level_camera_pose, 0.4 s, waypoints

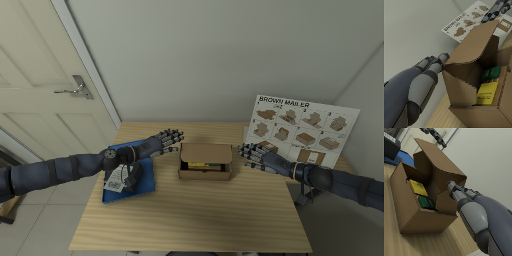R 254 599 316, -35 90 26, -70 -44 56, 29, tips 57 104 75, 26 142 99, 4 154 102, -18 145 97, -40 123 85. L -103 569 368, 42 86 28, -71 51 -49, 30, tips 56 -104 74, 27 -144 96, 4 -153 102, -18 -145 97, -40 -123 85. Base. Head 0 48. Camera 716, 0 74 67, 100 0 0
R563650329465590526430456556029t500500500i500500500m500500500r500500500l500500500 L474642342542586528429551451030t500500500i500500500m500500500r500500500l500500500 B500500500 E500500

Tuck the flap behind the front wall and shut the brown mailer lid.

R562642316474594524432465565029t499500500i500501498r500499501l500500501 L485636336535588532436547440029t500499500l500499500 E499501
